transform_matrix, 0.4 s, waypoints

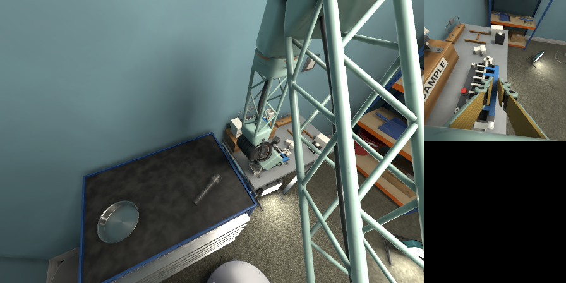R 603 284 95, 59 -28 -76, -42 -91 0, 14. Camera 38 259 819, 48 40 -78, 64 -77 0
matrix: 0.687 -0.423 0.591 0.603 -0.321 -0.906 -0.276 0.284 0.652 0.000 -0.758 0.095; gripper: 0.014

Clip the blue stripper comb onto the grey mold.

matrix: 0.686 -0.423 0.591 0.603 -0.321 -0.906 -0.276 0.283 0.653 0.000 -0.758 0.096; gripper: 0.025
